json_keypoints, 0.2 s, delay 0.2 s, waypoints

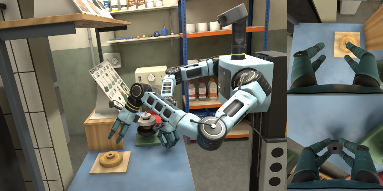R 408 71 39, 0 0 -100, 68 -73 0, 15, tips 19 -15 129, 19 15 130, -19 17 130, -19 -17 130. L 631 237 194, 57 0 -82, 0 -100 0, 51, tips 19 34 131, 19 -34 131, -19 -34 131, -19 34 131. Base. Camera 426 1066 611, 8 -95 -29, -99 -6 -9
{"right": {"points": [407.6, 70.8, 158.8, 396.0, 83.6, 38.8, 419.6, 58.1, 38.8], "thumb": [18.8, -15.4, 129.3], "index": [18.6, 15.5, 129.5], "middle": [-18.6, 16.6, 129.9], "ring": [-18.6, -17.4, 129.7]}, "left": {"points": [562.1, 237.1, 292.6, 631.0, 201.8, 194.3, 630.8, 272.8, 194.3], "thumb": [18.6, 33.6, 131.2], "index": [18.6, -33.6, 130.9], "middle": [-18.6, -33.6, 130.9], "ring": [-18.6, 33.6, 130.9]}, "base": [0.0, 0.0, 0.000]}

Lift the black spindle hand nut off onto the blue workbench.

{"right": {"points": [407.6, 70.9, 136.8, 401.1, 78.2, 16.8, 414.6, 63.4, 16.8], "thumb": [18.8, -13.9, 128.8], "index": [19.1, 10.5, 128.0], "middle": [-18.1, 11.1, 127.9], "ring": [-18.1, -10.8, 127.6]}, "left": {"points": [562.8, 236.9, 292.3, 631.6, 201.1, 194.1, 631.7, 272.1, 193.9], "thumb": [18.6, 33.6, 130.5], "index": [18.6, -33.5, 130.8], "middle": [-18.6, -33.5, 130.8], "ring": [-18.6, 33.5, 130.8]}}
